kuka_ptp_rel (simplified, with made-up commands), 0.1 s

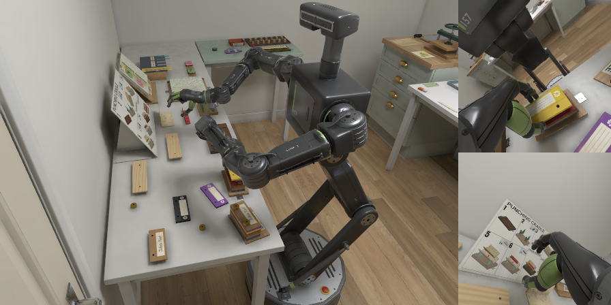R joints 56 78 -79 124 -13 -64 100, 525 -380 174, 64 -20 -74, 71 -23 67, 60, tips 15 9 124, 23 84 125, 6 84 125, -10 40 66, -22 39 59. L joints 72 6 -83 81 109 -101 -103, 337 -34 87, -2 -2 -100, 100 -1 -2, 51, tips 15 -12 124, 24 -78 125, 6 -78 125, -10 -41 59, -21 -41 53. Torso joints 464. Base. Camera 602 979 927, -19 -78 -60, -97 23 1

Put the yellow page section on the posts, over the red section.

R: GRIP(59.3)
L: PTP_REL {A1 0.53, A2 0.01, A3 -1.13, A4 -0.32, A5 0.58, A6 0.84, A7 -0.58}
L: GRIP(35.9)
